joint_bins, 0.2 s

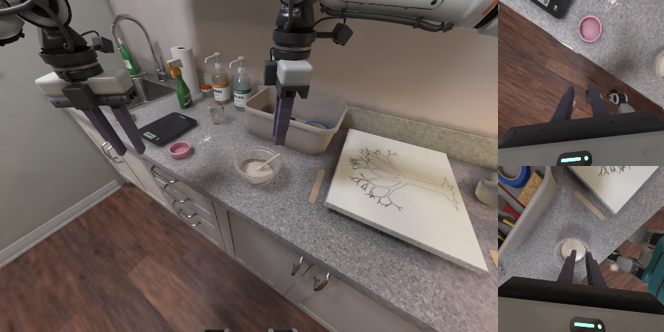R joints 119 18 -102 77 -63 94 -34, 492 -74 178, 0 0 -100, -100 -2 0, 24. L joints 119 51 -104 93 -72 98 48, 470 289 157, 0 0 -100, 12 -99 0, 34. Torso joints 352. Base. Head 0 45. Camera 151 0 414, 71 0 -71, 0 -100 0

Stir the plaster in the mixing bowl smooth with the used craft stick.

121 136 129 129 126 120 119 48 128 127 128 128 128 128 128 68 128 128 128 128 128 128
